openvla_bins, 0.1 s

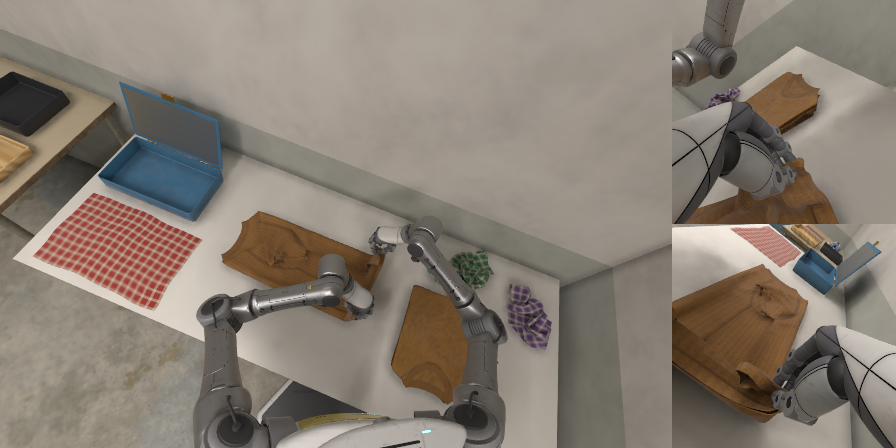R 160 97 1174, -10 50 86, -93 -36 10, 0, tips 18 45 132, 25 61 135, 7 62 135, -11 56 131. L 64 292 1061, -10 54 83, -93 -34 11, 0, tips 18 -46 133, 25 -62 135, 6 -62 135, -12 -57 131. Base. Camera 1982, 14 -47 -87

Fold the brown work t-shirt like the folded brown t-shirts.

120 121 122 128 129 125 0 128 128 128 128 128 128 128 128 128 128 128 128 120 121 121 127 129 126 0 128 128 128 128 128 128 128 128 128 128 128 128 128 128 128
